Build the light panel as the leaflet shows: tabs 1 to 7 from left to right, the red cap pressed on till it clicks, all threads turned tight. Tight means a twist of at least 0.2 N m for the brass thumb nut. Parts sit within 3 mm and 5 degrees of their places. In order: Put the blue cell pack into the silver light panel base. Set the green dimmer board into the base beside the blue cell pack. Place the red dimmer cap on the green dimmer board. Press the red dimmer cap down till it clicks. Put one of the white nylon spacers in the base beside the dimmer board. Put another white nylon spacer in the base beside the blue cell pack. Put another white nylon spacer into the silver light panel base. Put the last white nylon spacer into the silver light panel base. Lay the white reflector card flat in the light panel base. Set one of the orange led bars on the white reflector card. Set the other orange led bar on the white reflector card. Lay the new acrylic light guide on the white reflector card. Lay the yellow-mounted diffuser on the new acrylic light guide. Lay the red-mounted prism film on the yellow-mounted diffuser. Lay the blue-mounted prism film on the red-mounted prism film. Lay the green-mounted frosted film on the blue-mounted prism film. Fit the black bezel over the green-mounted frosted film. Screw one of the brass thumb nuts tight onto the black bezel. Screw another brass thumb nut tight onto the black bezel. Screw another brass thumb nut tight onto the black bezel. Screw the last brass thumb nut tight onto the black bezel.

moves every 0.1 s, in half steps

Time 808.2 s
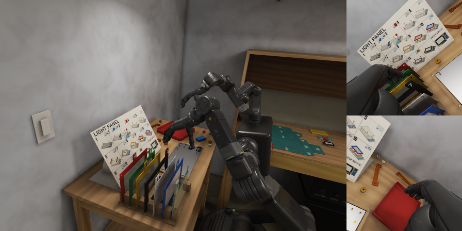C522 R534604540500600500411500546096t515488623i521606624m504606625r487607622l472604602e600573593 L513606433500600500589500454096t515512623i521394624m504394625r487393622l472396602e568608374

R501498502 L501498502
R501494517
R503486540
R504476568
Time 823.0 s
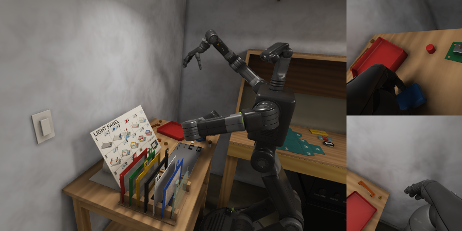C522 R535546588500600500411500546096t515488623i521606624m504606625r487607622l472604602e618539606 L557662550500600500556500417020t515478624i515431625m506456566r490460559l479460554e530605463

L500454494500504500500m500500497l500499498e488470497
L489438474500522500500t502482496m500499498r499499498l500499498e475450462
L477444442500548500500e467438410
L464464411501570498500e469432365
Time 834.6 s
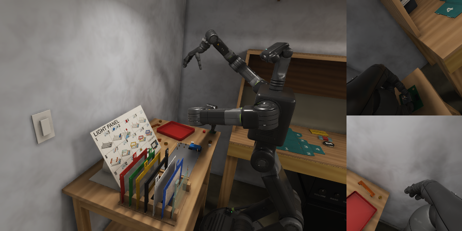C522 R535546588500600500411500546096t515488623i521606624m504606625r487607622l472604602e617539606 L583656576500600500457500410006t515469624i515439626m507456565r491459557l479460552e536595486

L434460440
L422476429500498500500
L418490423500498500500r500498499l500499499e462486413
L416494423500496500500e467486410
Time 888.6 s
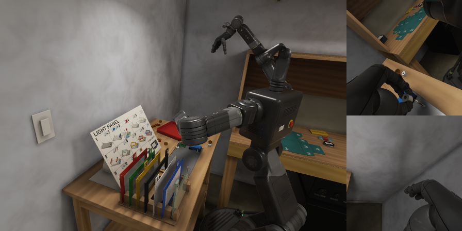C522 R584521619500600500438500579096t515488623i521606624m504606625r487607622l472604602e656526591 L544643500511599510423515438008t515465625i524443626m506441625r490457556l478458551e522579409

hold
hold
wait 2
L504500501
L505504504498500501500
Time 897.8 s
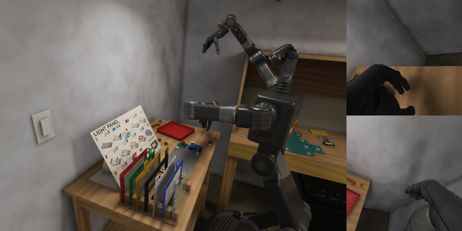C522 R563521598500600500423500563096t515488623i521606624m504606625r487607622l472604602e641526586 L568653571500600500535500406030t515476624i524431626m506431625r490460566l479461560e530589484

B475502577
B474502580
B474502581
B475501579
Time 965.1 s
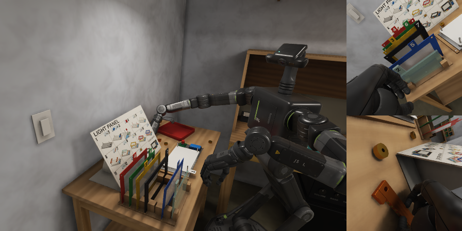C522 R468667542460591504492500400008t517530607i518563608m506543566r490540559l479540553e559602575 L542616387500600500594499465013t515468625i521439625m504440625r488439622l473436609e633581343

R501454502
R501416502t501508496i502490496m500501498l500501498e504454532
R502388501t500505497i501493497m500501498r500501499e505442535
R504376501t500506497l500501499e504440530
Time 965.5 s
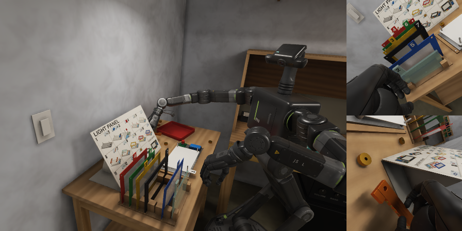C522 R468652542459591504492501400009t518530607i518562608m506544563r490542557l478541551e560595580 L542616387501600499594499465013t515468625i521439625m504440625r488439622l473436609e633581343

R502370501t499507497i501492496m500501499r499501499e504440522
R502372501t500508496i502491495r499501499
R502372499t500509496i502490495
R510374494t500510495i502489494
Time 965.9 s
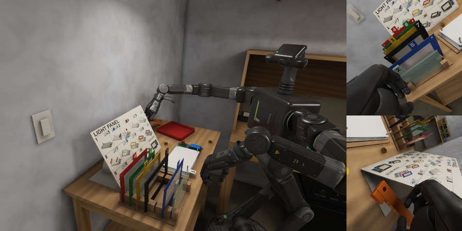C522 R468627542459591504492501400009t518530607i518562608m506545563r490542556l478542551e561584583 L542616387501600500594499465013t515468625i521439625m504440625r488439622l473436609e633581343

R520378487500502500500
R542394468498504499500r500501500e522452527
R566422450500508500500
R587452435500510500500
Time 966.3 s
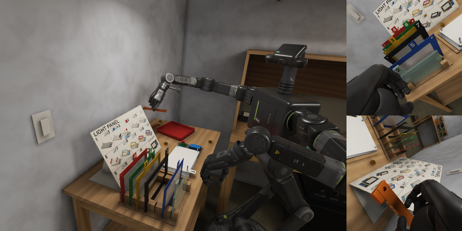C522 R475610536459591505489500401009t518530607i518562608m506545563r490543556l478542551e564575588 L542616387500600500594499465013t515468625i521439625m504440625r488439622l473436609e633581343

R596478425500510500500
R597492419498510499500
R592498414498510499500
R584498407498512499500e502484501
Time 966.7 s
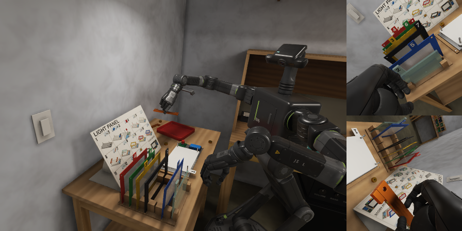C522 R495607519459591508481500402009t518530607i518562608m506545563r490543556l478542551e570573594 L542616387501600500594499465013t515468625i521439625m504440625r488439622l473436609e633581343

R576498399499512498500e483480481
R566498390499512498500e465480461
R553498384499510498500e453482445
R538498380500510500500e444476426
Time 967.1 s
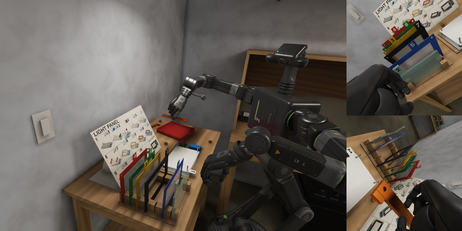C522 R506607501461591511475500403009t518530607i518562608m506545563r490543556l478542551e564569588 L542616387500600499594499465013t515468625i521439625m504440625r488439622l473436609e633581343

R526498376500512500500
R517500378500512500500
R513508377498512499500
R511528387498510499500
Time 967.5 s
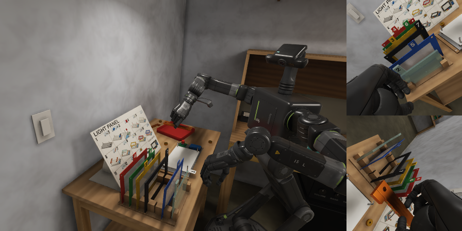C522 R509608473462591514466501406009t518530607i518562608m506545563r490543556l478542551e553566569 L542616387500600500594499465013t515468625i521439625m504440625r488439622l473436609e633581343

R508558405498508501500
R508586434499506502500e473536434
R505608466e485550463
R503618488
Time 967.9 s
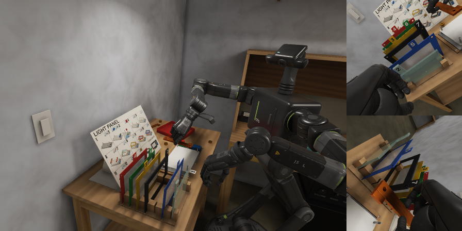C522 R510626461462591516463501407009t518530607i518562608m506545563r490543556l478542551e547572555 L542616386501600500594499465013t515468625i521439625m504440625r488439622l473436609e633581343

R502622501
R503612503t499508496i502490495
R501596502t499507497i502491496
R502566501t499506497i501492496
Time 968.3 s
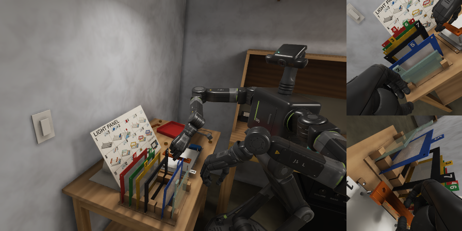C522 R510647461462591515463500407009t517530607i518562608m506545563r490543556l478542551e547585553 L542616387500600500594499465013t515468625i521439625m504440625r488439622l473436609e633581343

R502532501t499504498i501494497
R501506502
hold
Rt500505497i501493496
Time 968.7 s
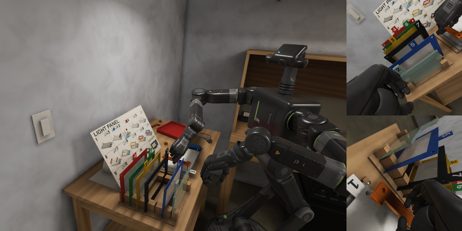C522 R510650461462591515463500407009t517530607i518562608m506545563r490543556l478542551e547589553 L542616387500600500594499465013t515468625i521439625m504440625r488439622l473436609e633581343

Rt500506497i501492496
Rt500507496i502491495
Rt500508496i502490495
Rt500509495i502489494
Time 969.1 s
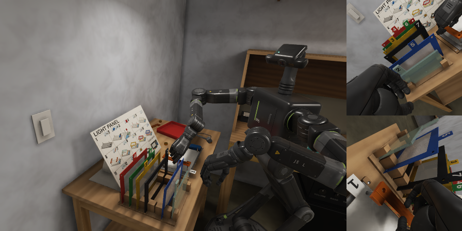C522 R510650461462591515463500407009t517530607i518562608m506545563r490543556l478542551e547589553 L542616387500600500594499465013t515468625i521439625m504440625r488439622l473436609e633581343

hold
R503496505e499490498
Re499490498
hold
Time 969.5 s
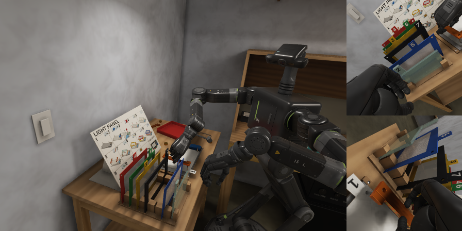C522 R510649461462591515463500407009t517530607i518562608m506545563r490543556l478542551e547587553 L542616387500600500594499465013t515468625i521439625m504440625r488439622l473436609e633581343

hold
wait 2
R500502500499500496500
R500506500498500491500
R500508500496500491500
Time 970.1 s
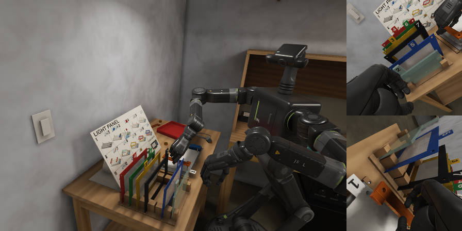C522 R510650461464592515463501407009t517530607i518562608m506545563r490543556l478542551e547587553 L542616387500600500594499465013t515468625i521439625m504440625r488439622l473436609e633581343

R500508500
R499510502499500498500
R501510502
R503510503
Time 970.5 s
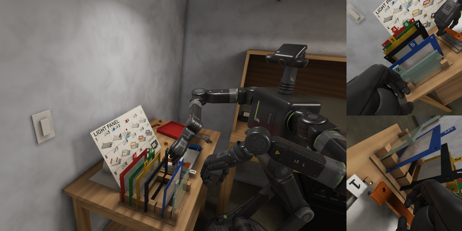C522 R510652461467593514463501407009t517530607i518562608m506545563r490543556l478542551e547588553 L542616387500600500594499465013t515468625i521439625m504440625r488439622l473436609e633581343

R501512502
R502510501
R501508502
R501508502
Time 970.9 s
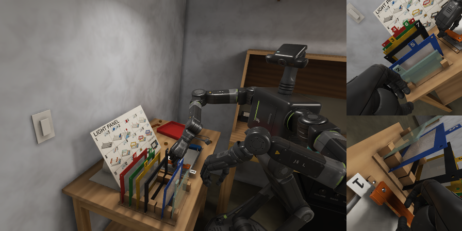C522 R510655461467593514463501407009t517530607i518562608m506545563r490543556l478542551e547590553 L542616387500600500594499465013t515468625i521439625m504440625r488439622l473436609e633581343

R501512502
R501516502
R501496502
hold
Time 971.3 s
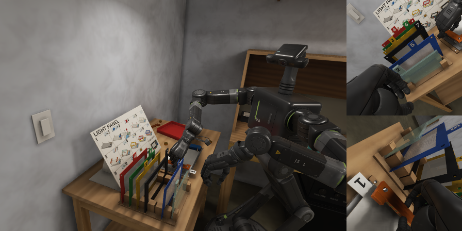C522 R511656461467593514463501407009t517530607i518563608m506545563r490543556l478542551e548591552 L543616387500600500594500465013t515468625i521439625m504440625r488439622l473436609e633581343

hold
hold
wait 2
R499498502
hold
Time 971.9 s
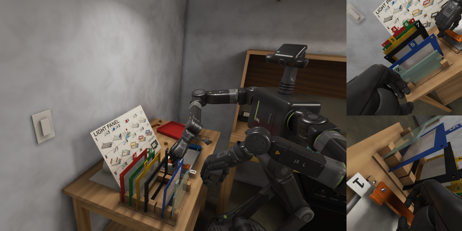C522 R510655461467593514463501407009t517530607i518563608m506545563r490543556l478542551e547590553 L542616387500600500594499465013t515468625i521439625m504440625r488439622l473436609e633581343

R499500502
R500500500
R502500501
R502500501
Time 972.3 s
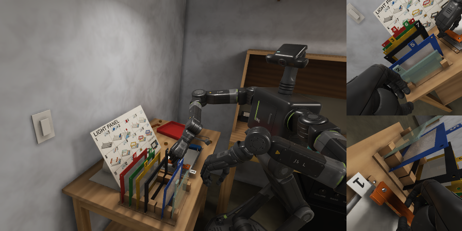C522 R510655461467593514463501407009t517530607i518563608m506545563r490543556l478542551e547590552 L542616387500600500594499465013t515468625i521439625m504440625r488439622l473436609e633581343

hold
R501500502
R501500502
hold
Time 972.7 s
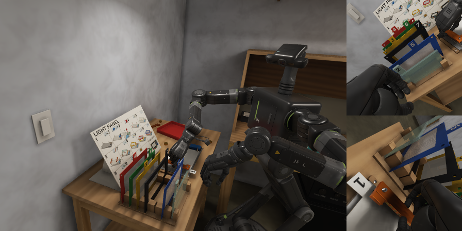C522 R510656461467593514463501407009t517530607i518563608m506545563r490543556l478542551e548591553 L542616387500600500594499465013t515468625i521439625m504440625r488439622l473436609e633581343

R501500502
R501500502
hold
hold
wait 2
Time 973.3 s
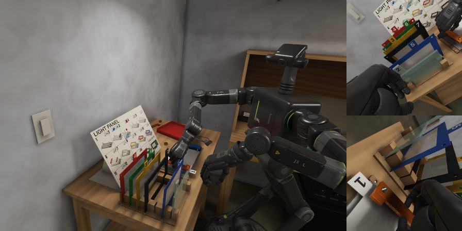C522 R510656461467593514463501407009t517530607i518563608m506545563r490543556l478542551e548591552 L542616387500600500594499465013t515468625i521439625m504440625r488439622l473436609e633581343

R501500502
R501504502
R501508502
R501510502502500501500
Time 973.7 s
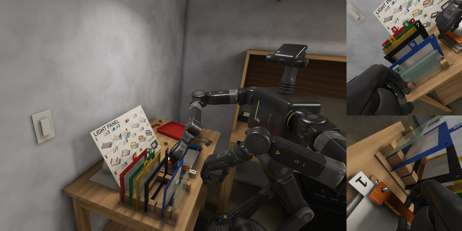C522 R510657461467593514463501407009t517530607i518563608m506545563r490543556l478542551e548592552 L542616387500600500594499465013t515468625i521439625m504440625r488439622l473436609e633581343

R501510502
R502508501
R504508501t501509496
R504508501
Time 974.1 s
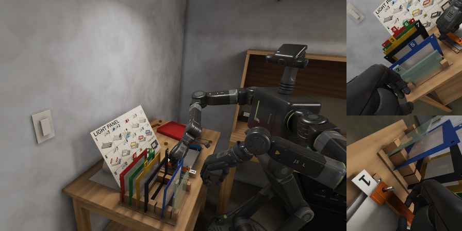C522 R510660461467593515463502407009t517530607i518563608m506545563r490543556l478542551e548593552 L542616387500600500594499465013t515468625i521439625m504440625r488439622l473436609e633581343

hold
hold
R501498502
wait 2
Rt501505498i501494497
Rt499500500i500499500
Rt500499500i500501500
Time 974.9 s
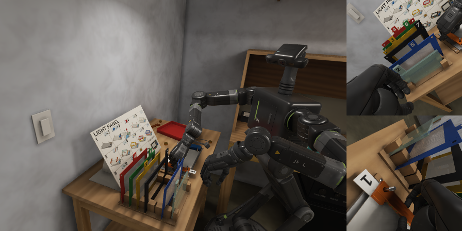C522 R510660461467593515463502407009t517530607i518563608m506545563r490543556l478542551e548593552 L542616387500600500594499465013t515468625i521439625m504440625r488439622l473436609e633581343

Rt500498500i500502500
Rt500497500i500502500
Rt500497500i500503500
Rt500495500i499505499m500499504r500498503l500499503
